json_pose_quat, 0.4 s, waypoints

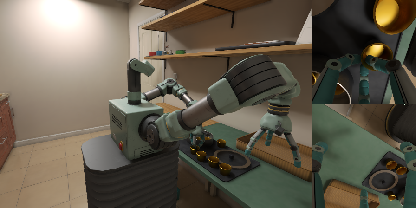R 368 -452 235, 0 0 -100, 0 100 0, 142, tips 0 -82 147, 71 41 147, -71 41 147. L 429 -22 42, 1 0 -100, -86 -51 0, 9, tips 0 12 147, 12 -7 147, -11 -6 147. Base. Camera -269 -699 546, 49 84 -24, 86 -51 1
{"right": {"position": [0.368, -0.452, 0.235], "rotation": [0.001, 0.000, -1.000, -0.001], "gripper": 0.142, "thumb": [0.000, -0.082, 0.147], "index": [0.071, 0.041, 0.147], "middle": [-0.071, 0.041, 0.147]}, "left": {"position": [0.429, -0.022, 0.042], "rotation": [0.001, -0.869, 0.495, -0.003], "gripper": 0.009, "thumb": [0.000, 0.012, 0.147], "index": [0.012, -0.007, 0.147], "middle": [-0.011, -0.006, 0.147]}, "base": [0.000, 0.000, 0.000]}

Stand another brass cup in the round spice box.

{"right": {"rotation": [0.000, 0.000, -1.000, -0.001]}, "left": {"position": [0.430, -0.022, 0.043], "gripper": 0.000, "thumb": [0.000, 0.006, 0.146], "index": [0.007, -0.004, 0.145], "middle": [-0.005, -0.002, 0.145]}}
